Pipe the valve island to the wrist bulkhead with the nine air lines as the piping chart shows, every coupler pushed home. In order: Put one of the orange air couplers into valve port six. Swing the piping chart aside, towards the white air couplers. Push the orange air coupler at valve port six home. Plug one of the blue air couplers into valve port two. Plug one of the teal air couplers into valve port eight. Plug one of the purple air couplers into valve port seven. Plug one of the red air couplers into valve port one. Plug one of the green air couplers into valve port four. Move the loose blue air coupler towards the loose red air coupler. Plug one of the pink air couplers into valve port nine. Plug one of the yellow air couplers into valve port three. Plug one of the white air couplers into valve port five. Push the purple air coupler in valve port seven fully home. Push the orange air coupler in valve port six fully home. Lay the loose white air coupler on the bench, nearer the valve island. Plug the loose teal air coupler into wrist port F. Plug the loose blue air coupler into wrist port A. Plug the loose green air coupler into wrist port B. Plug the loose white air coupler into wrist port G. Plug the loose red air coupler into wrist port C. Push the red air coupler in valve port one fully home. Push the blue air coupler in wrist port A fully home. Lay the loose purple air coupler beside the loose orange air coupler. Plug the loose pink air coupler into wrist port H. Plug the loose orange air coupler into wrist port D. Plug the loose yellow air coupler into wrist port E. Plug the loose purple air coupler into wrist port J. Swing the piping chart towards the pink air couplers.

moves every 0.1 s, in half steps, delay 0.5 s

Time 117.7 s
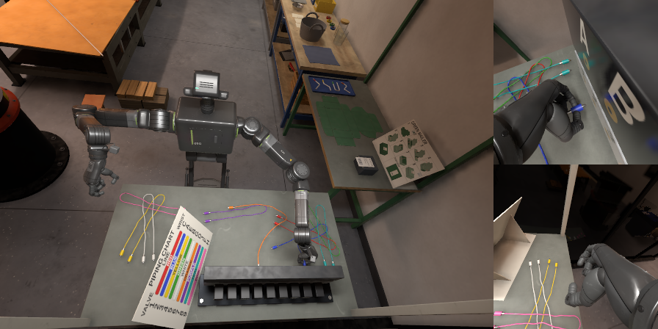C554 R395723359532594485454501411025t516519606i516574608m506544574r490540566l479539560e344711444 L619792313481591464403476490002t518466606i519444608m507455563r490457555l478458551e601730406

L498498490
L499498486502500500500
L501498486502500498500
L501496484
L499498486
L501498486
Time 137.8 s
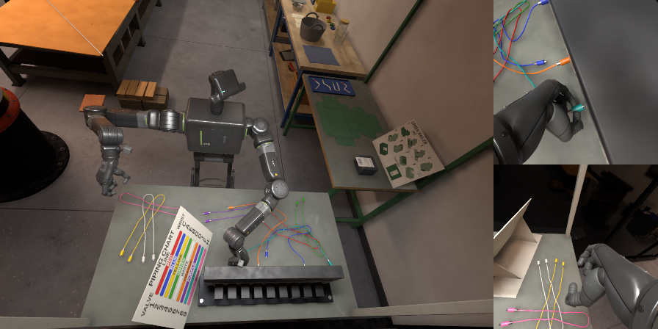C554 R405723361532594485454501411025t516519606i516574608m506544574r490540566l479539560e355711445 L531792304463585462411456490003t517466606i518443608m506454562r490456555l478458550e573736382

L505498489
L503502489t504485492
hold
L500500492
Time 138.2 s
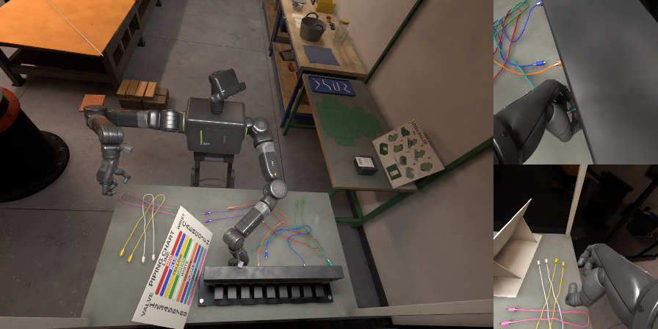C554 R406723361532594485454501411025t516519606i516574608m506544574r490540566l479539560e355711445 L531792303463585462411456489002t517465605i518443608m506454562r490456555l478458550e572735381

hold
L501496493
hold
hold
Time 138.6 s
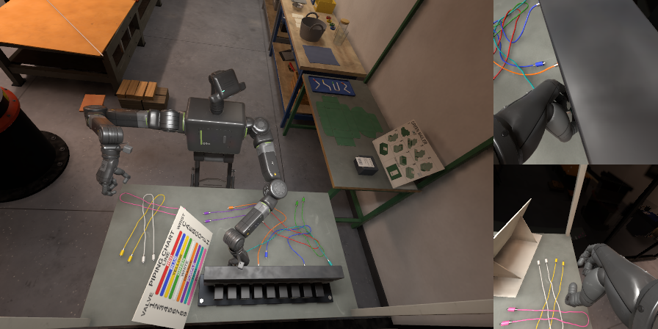C554 R405723361532594484454501411025t516519606i516574608m506544574r490540566l479539560e355711445 L531791302463585462411456490002t516465606i518443608m506454562r490456555l478458550e572735381

hold
hold
L503496489
L502496486
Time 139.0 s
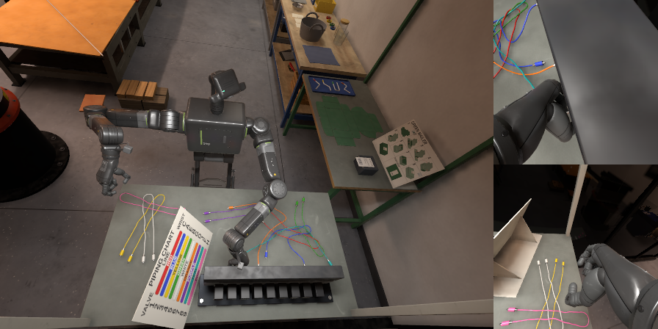C554 R406723361532594485454501411025t516519606i516574608m506544574r490540566l479539560e355711445 L531792302463585462411456490002t516465605i518443608m506454562r490456555l478458550e571735381

L501496484
hold
hold
hold
L501498499
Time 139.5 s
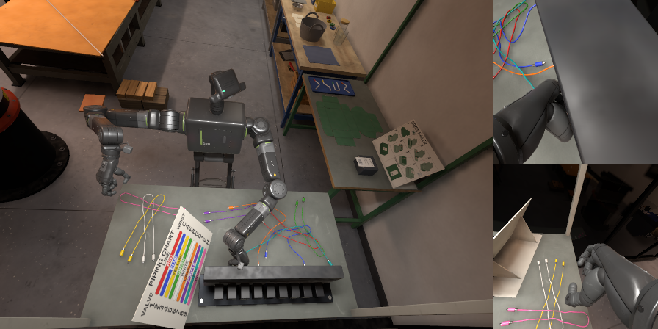C554 R405723361532594485454501411025t516519606i516574608m506544574r490540566l479539560e355711445 L531792302463585462411456490002t516465605i518443608m506454562r490456555l478458550e571735381

L500498508e514494502
L500498508
L500498508
hold
hold
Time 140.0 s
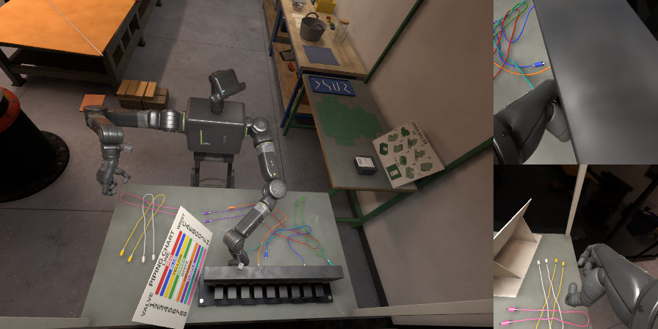C554 R406723361532594484454501411025t516519606i516574608m506544574r490540566l479539560e355711445 L531791301463585462411456490002t516465605i518443608m506454562r490456555l478458550e571735381

hold
L502498504t502492497i502508496
L501498501t499500500i500501500
Lt500501500i500499500
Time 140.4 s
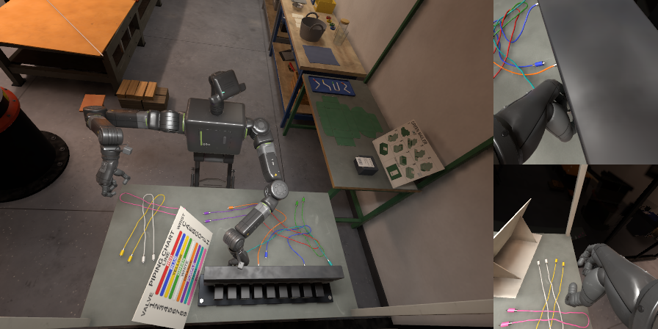C554 R405723360532594485454501411025t516519606i516574608m506544574r490540566l479539560e355711445 L531792302463585462411456490002t518465606i518443608m506454562r490456555l478458550e573735381

L500498500t500502500i499499500
L501498501t501503500i500499499
L501496501t500503501i500498499
L504490504t499507501i499491499m500501504r500502504l501502502
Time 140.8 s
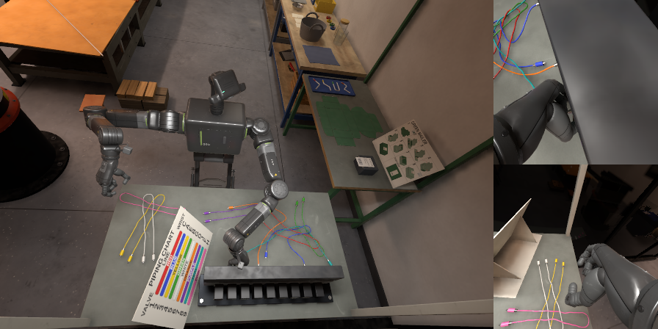C554 R405723360532594485454501411025t516519606i516574608m506544574r490540566l479539560e355711445 L531792302463585462411456490002t518466606i519443608m506454562r490456555l478458550e573735381

L507482510500502500500t499505501i499490499m500501506r500501504l500502505
L513468521500504497500t499503499i499494500m500500506r500502507l500501504
L517456535500508494500t500500499i500499500m500500506r500501504l500501506
L510450551500516489500m500501505r500500503
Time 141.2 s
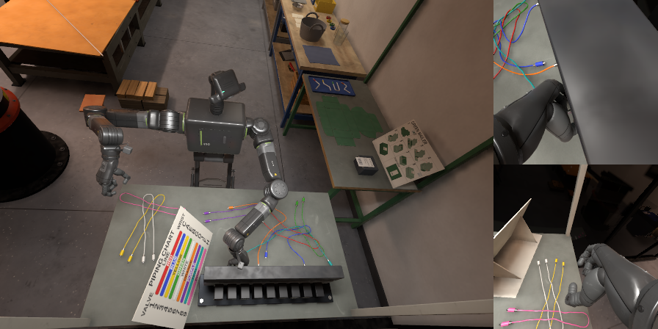C554 R405723360532594485454501411025t516519606i516574608m506544574r490540566l479539560e355711445 L531791302463585462411456490006t518469606i518440608m506454562r490456555l478458550e572735381

L499450565501526482500i500501500m500501504r500500502
L491454571501532476500r500500502l501500502
L488458568499532477500
L489466556499528480500r500501501e520476505
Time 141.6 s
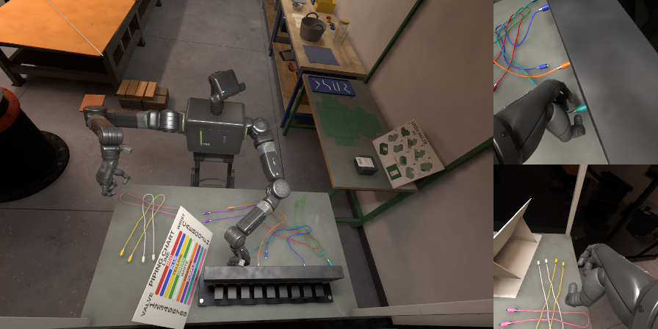C554 R405723360532594485454501411025t516519606i516574608m506544574r490540566l479539560e355711445 L533787305463585462410457492016t517474607i517431607m506455569r490459562l478460555e575734382

L493474543500522486500r500501501e514478502
L498484523500512492500r500501501
hold
hold
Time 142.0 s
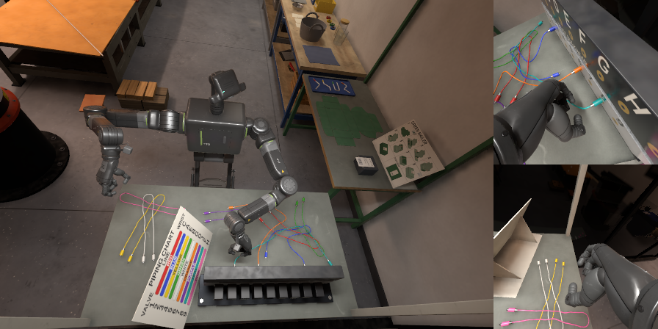C554 R406723360532594485454501411025t516519606i516574608m506544574r490540566l479539560e355711445 L532778317468589468405469508015t517474606i517432607m506456574r490459564l479461559e583730384

hold
L491502519499510499500
L480502539498522496500
L468506558497532494500
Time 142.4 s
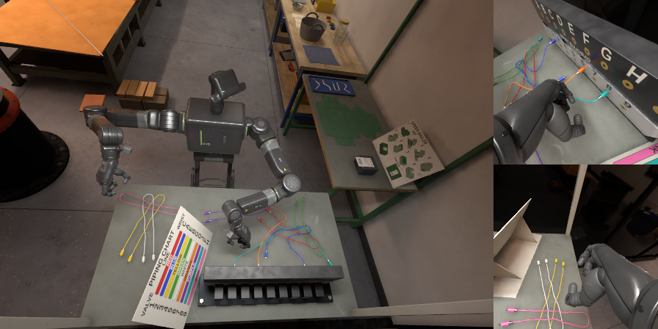C554 R405723361532594485454501411025t516519606i516574608m506544574r490540566l479539560e355711445 L531774324472592471405477520015t517474606i517432607m506456574r490460566l479461560e586726385

L461506568497536494500
L457508572496540493500e509502505
L460506572496542493500e507498504
L458504571496542493500e504498501
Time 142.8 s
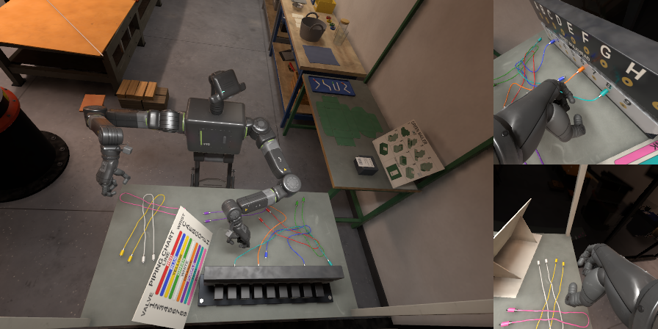C554 R405723360532594485454501411025t516519606i516574608m506544574r490540566l479539560e355711445 L530774326472592472405478524015t517474606i517432607m506456574r490460566l479461560e586726385

L457506572497542494500e500504500
L457506572494540495500e494504497
L457508572494540495500
L457508572494540495500
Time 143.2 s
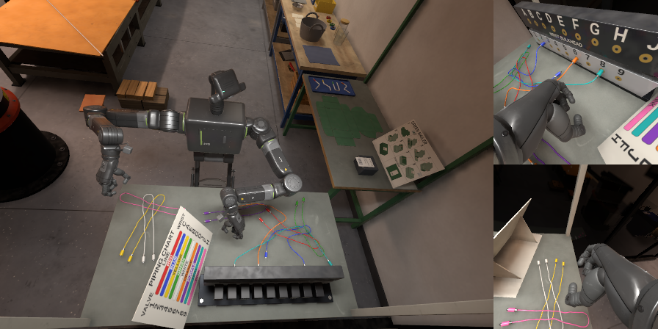C554 R405723361532594485454501411025t516519606i516574608m506544574r490540566l479539560e355711445 L522776339470592477413483547015t517474606i517432607m506456574r490460566l479461560e589728386

L460510569496540496500
L461512568494542497500
L462518563493542499500e487506496
L466532556491542497500
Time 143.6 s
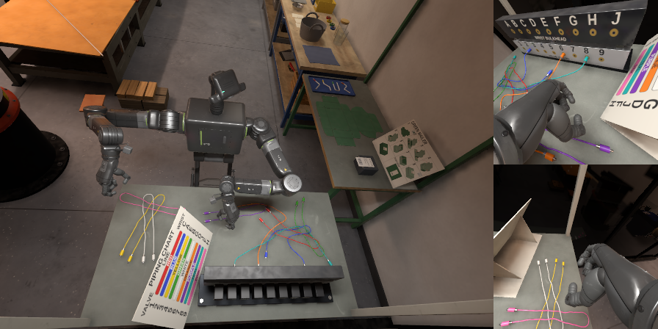C554 R405723361532594485454501411025t516519606i516574608m506544574r490540566l479539560e355711445 L513777353468593482429489570015t517474606i517432607m506456574r490460566l479461560e589728386

L474546545491540497500
L487556526494532497500
L496554510497524500500
L503536500499514501500
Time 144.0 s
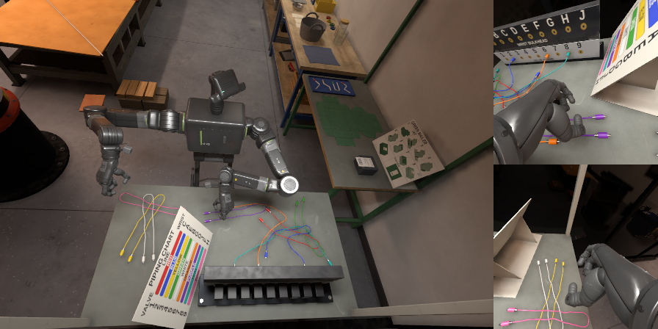C554 R405723361532594485454501411025t516519606i516574608m506544574r490540566l479539560e355711445 L505779367467593487451494587015t517474606i517432607m506456574r490460566l479461560e586730386

hold
hold
hold
hold
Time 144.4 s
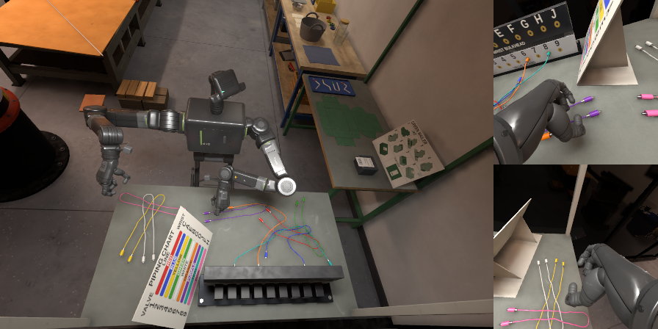C554 R405723361532594485454501411025t516519606i516574608m506544574r490540566l479539560e355711445 L500789375466594491474500597015t517474606i517432607m506456574r490460566l479461560e586733386

hold
L501500499
L500500497
hold
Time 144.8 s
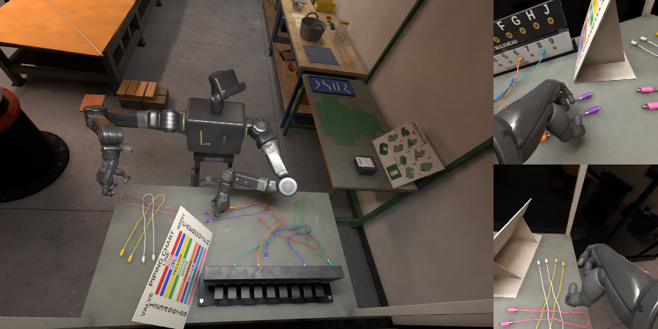C554 R406723361532594485454501411025t516519606i516574608m506544574r490540566l479539560e355711445 L500792375465593492478500598015t517474606i517432607m506456574r490460566l479461560e588735388

hold
hold
L489508498e481500491
L476520494
L466534493
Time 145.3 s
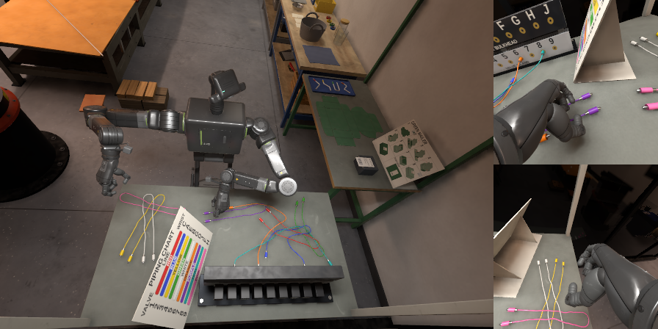C554 R405723361532594485454501411025t516519606i516574608m506544574r490540566l479539560e355711445 L500792374465593492478500598015t517474606i517432607m506456574r490460566l479461560e588735388

L466538493
L476538494
L490532496499500499500
L500524500
L501516501500500500500
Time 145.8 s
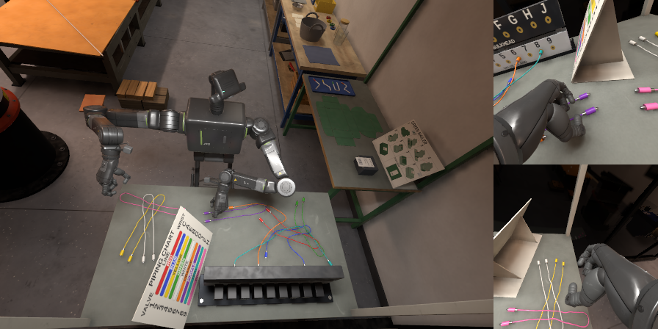C554 R406723361532594485454501411025t516519606i516574608m506544574r490540566l479539560e355711445 L497794374465593492478500598015t517474606i517432607m506456574r490460566l479461560e585736386

hold
L501502499
hold
hold
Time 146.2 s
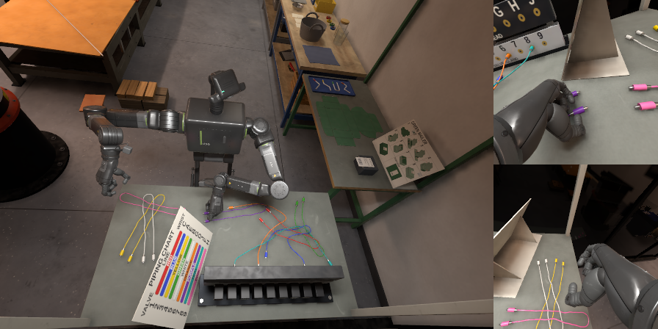C554 R405723361532594485454501411025t516519606i516574608m506544574r490540566l479539560e355711445 L492801373465593492478500598015t517474606i517432607m506456574r490460566l479461560e579741386

hold
Lt500497500i500502500
L503500500t500495500i500505500
Le496494496
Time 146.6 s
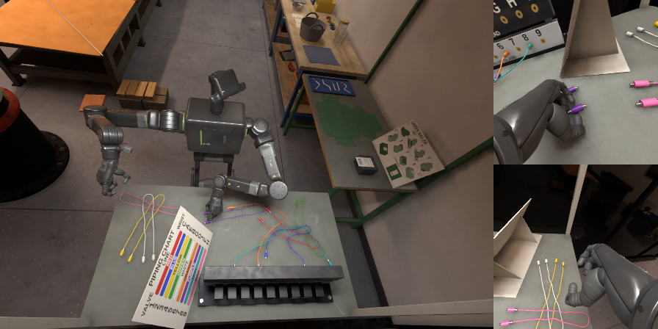C554 R406723361532594485454501411025t516519606i516574608m506544574r490540566l479539560e355711445 L492804373465593492478500598014t517474606i517432607m506456574r490460566l479461560e579743387

Li500505500
Li500505500
Lt500499500i500505500
Lt500498500i500505500
Lt500497500i500505500
Lt500498499i500503499
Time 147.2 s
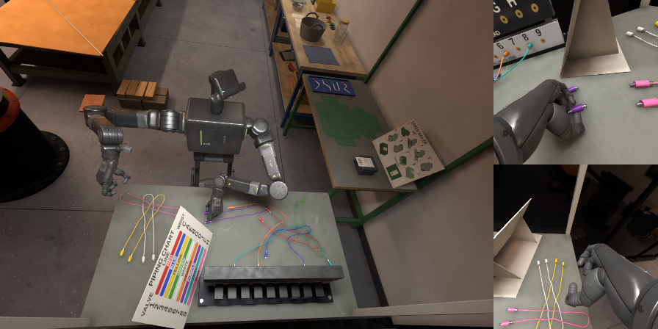C554 R405723361532594485454501411025t516519606i516574608m506544574r490540566l479539560e355711445 L492804373465593492478500598008t517470606i518436608m506456574r490460566l479461560e579742386

Lt501492496i502508495m500500498r500499498l500500498
Lt502486492i503513491m500500497r500500497l500500497
Lt502485492i503514491m500500497r500500497l501500497
Lt502484492i503515491m500500497r500500497l501499497
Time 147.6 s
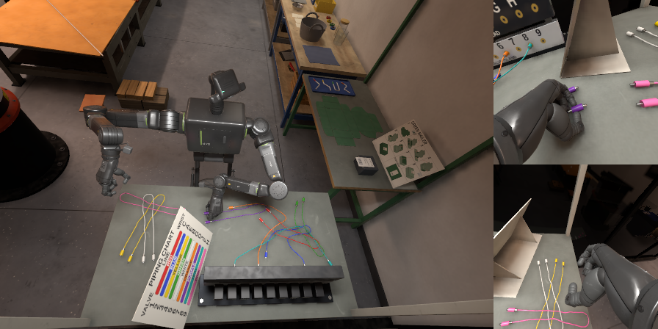C554 R405723361532594485454501411025t516519606i516574608m506544574r490540566l479539560e355711445 L492804373465593492478500598004t517468606i518441608m506456574r490460566l479461560e579742386

L501494499m500500497r500500497
L500488500m500500497r500500497l500500498
L503478500m500500497r500500497l500500498
L501472501
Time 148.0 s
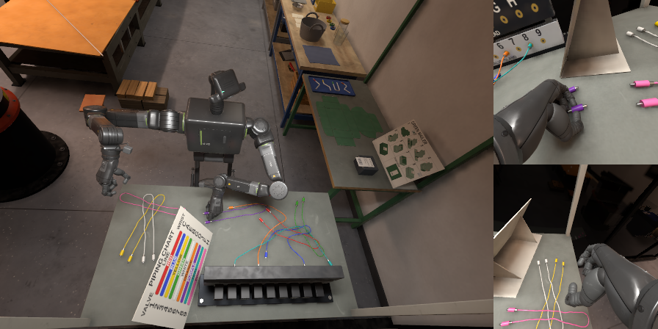C554 R405723361532594485454501411025t516519606i516574608m506544574r490540566l479539560e355711445 L492804373465593492478500598002t517466606i519443607m506456572r490460564l479461558e579742386

L503464500m500500497r500499498l500499498
L503460500
L503470500
Lm500499498r499499499l500499499
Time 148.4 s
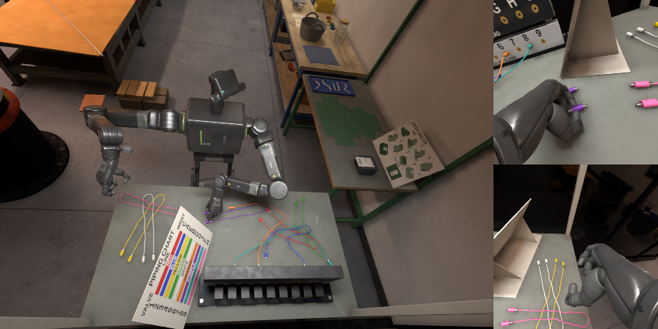C554 R405723361532594485454501411025t516519606i516574608m506544574r490540566l479539560e355711445 L492803373465593492478500598001t517466606i519443607m506456568r490460560l479460555e579741386

hold
hold
L500478500503490500500r500499499e487490490
L503456500506478503500e483484486
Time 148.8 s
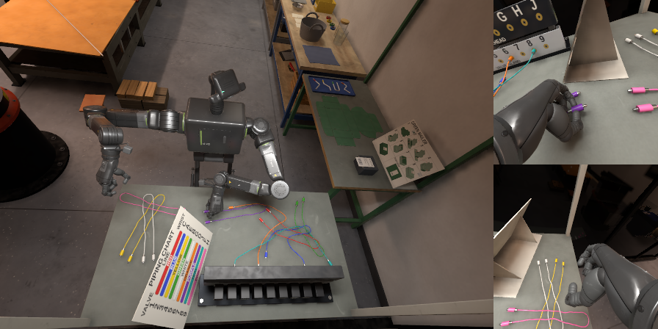C554 R405723361532594485454501411025t516519606i516574608m506544574r490540566l479539560e355711445 L492797373465593492478500598001t517466606i519443607m506456564r490459558l479459552e580739385

L507438496510468504500
L517440488513462504500
L529452475511460505500
L541468465511460505500
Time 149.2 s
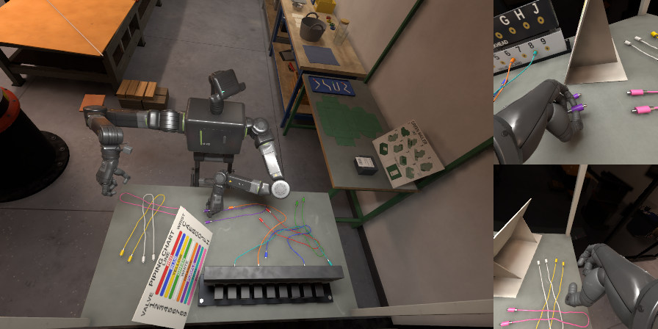C554 R405723361532594485454501411025t516519606i516574608m506544574r490540566l479539560e355711445 L492795373465593492478500598002t517466606i519443607m506455563r490458557l478458552e580738385

L552484456510458507500
L558490450510458507500e533494512
L562496446510458507500e534492513
L563498442509458508500e537494516
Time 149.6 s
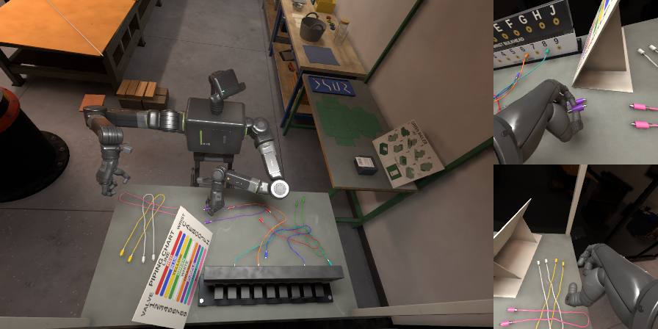C554 R405723361532594485454501411025t516519606i516574608m506544574r490540566l479539560e355711445 L493785372465593491460494592001t517466606i519443607m506455563r490458556l478458551e577735383

L563500442507460510500e534500519
L565502443507460510500e532500519
L565502443507458510500e529498516
L563500444506458511500
